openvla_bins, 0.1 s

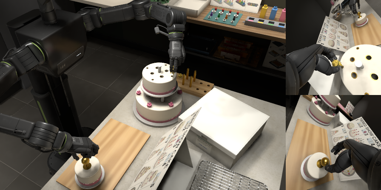R -207 215 896, 2 74 67, 92 -28 29, 44, tips 13 11 104, 20 67 105, 5 68 105, -8 34 56, -18 32 50. L 127 -118 1072, 3 74 67, -1 -67 74, 19, tips 12 -23 104, 20 -55 105, 6 -56 106, -8 -36 47, -18 -35 43. Base. Camera 1811, -2 -74 -67

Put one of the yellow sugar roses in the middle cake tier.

128 128 128 128 128 128 138 128 128 128 128 128 128 128 128 128 128 128 128 128 128 128 128 128 128 128 128 128 14 129 132 130 128 126 129 128 126 129 128 128 128 128 128 128 128 128 128
